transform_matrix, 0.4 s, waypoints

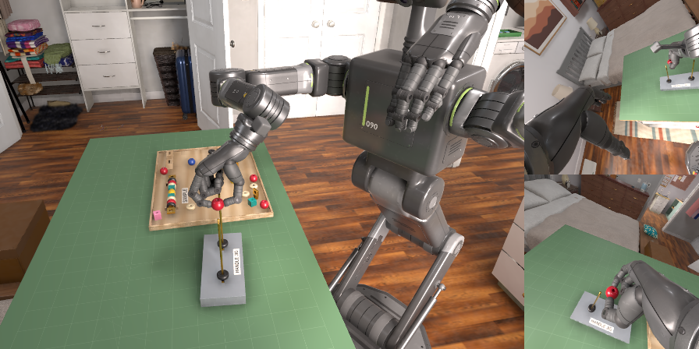R 562 -47 203, 17 26 -95, 82 -57 0, 11, tips 18 29 106, 18 64 108, 7 45 65, -10 43 57, -21 41 52. L 363 218 439, 0 0 -100, -100 0 0, 96, tips 15 12 123, 21 -106 124, 4 -106 125, -13 -107 122, -28 -104 102. Base. Camera 887 484 643, -55 -66 -51, -77 64 0
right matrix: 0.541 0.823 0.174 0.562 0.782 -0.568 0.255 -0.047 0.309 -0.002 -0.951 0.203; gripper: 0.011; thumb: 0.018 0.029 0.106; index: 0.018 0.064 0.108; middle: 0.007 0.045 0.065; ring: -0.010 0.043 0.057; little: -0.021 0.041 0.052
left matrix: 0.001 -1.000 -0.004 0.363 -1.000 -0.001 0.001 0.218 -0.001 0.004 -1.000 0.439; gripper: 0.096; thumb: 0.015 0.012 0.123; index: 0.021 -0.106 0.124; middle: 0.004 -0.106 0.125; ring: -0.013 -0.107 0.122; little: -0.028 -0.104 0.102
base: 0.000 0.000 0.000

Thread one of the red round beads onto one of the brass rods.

right matrix: 0.540 0.824 0.174 0.573 0.783 -0.567 0.255 -0.030 0.309 -0.002 -0.951 0.195; gripper: 0.000; thumb: 0.017 0.031 0.105; index: 0.019 0.059 0.106; middle: 0.007 0.044 0.065
left matrix: 0.001 -1.000 -0.004 0.364 -1.000 -0.001 0.000 0.219 0.000 0.004 -1.000 0.438
